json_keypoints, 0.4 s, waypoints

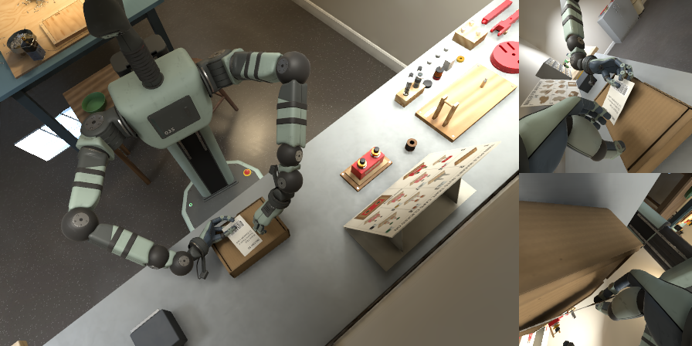R 468 -14 102, 23 96 -18, -92 15 -37, 5, tips 10 37 103, 18 41 105, 3 67 105, -10 50 102. L 520 89 139, 1 0 -100, -11 99 0, 39, tips 12 -13 104, 18 -65 105, 4 -66 105, -11 -66 102. Base. Camera 903 20 1170, -46 11 -88, 49 86 -15
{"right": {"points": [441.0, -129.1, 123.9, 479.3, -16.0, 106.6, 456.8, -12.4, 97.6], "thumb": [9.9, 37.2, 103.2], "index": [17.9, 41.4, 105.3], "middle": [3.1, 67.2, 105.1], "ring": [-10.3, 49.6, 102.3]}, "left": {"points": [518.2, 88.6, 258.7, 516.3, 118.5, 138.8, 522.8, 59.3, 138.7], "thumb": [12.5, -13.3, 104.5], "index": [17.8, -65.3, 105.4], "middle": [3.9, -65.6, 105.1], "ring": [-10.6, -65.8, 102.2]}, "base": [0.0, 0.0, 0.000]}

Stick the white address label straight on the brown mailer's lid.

{"right": {"points": [430.3, -131.5, 115.3, 476.4, -20.8, 104.2, 458.4, -15.8, 97.1], "thumb": [13.8, 41.9, 101.6], "index": [17.2, 37.6, 104.1], "ring": [-10.3, 49.5, 102.3]}, "left": {"points": [518.2, 88.8, 258.7, 516.3, 118.7, 138.8, 522.8, 59.6, 138.6], "thumb": [12.6, -12.9, 104.5], "index": [17.8, -65.9, 105.4], "middle": [3.8, -65.4, 105.1], "ring": [-10.6, -66.3, 102.2]}, "base": [0.0, -0.1, 0.000]}
